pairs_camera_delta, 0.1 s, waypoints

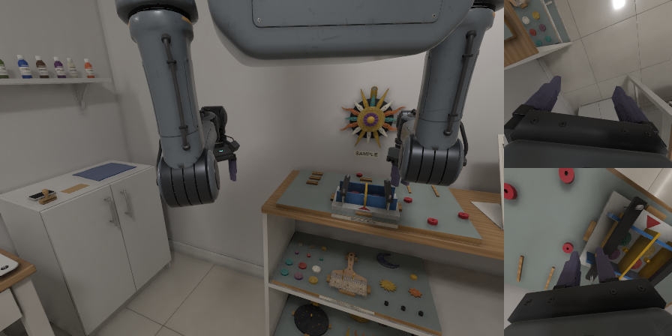R 516 48 853, 4 94 33, -98 10 -17, 30. L -109 42 819, 4 94 33, -82 22 -52, 94. Base. Camera 456, -4 -94 -33

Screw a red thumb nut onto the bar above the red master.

R: position x=+32 y=+10 z=+15 rotation rx=-1.0 ry=-27.1 rz=-9.6 grip=+14 | L: rotation rx=+0.1 ry=+0.6 rz=+0.2 | base forward=+0 left=+0 turn_left=+0.0
